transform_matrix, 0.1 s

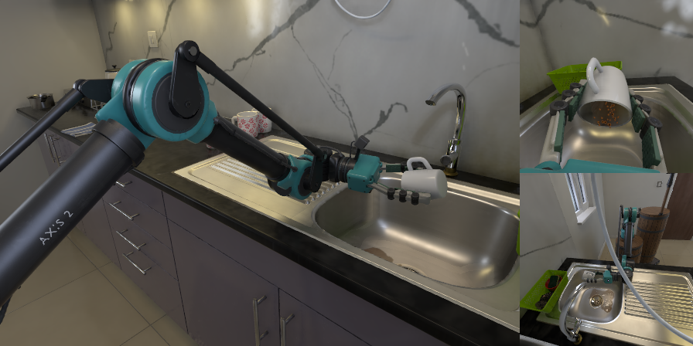R 963 381 103, 80 -60 1, -57 -76 -31, 64. Camera 614 -264 441, 0 91 -41, 100 -2 -5
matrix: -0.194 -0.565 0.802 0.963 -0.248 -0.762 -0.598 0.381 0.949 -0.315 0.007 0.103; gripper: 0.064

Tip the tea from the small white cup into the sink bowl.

matrix: -0.194 -0.567 0.801 0.964 -0.248 -0.761 -0.599 0.382 0.949 -0.315 0.007 0.103; gripper: 0.055
